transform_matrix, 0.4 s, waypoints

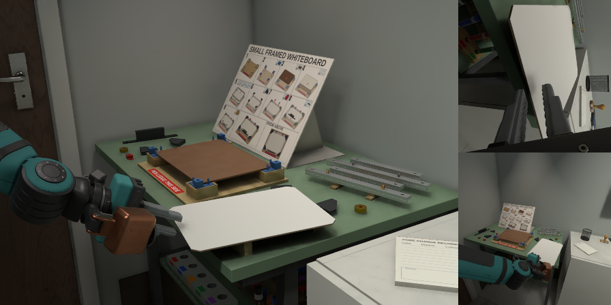R 436 -336 845, 87 -23 -44, 42 -11 90, 19. Base. Camera 58 -1116 1258, 52 80 -32, 83 -56 -5
matrix: 0.253 0.424 0.869 0.436 0.968 -0.110 -0.228 -0.336 -0.001 0.899 -0.438 0.845; gripper: 0.019
base: 0.000 0.000 0.000

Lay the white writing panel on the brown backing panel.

matrix: 0.252 0.424 0.870 0.458 0.968 -0.110 -0.227 -0.342 0.000 0.899 -0.438 0.835
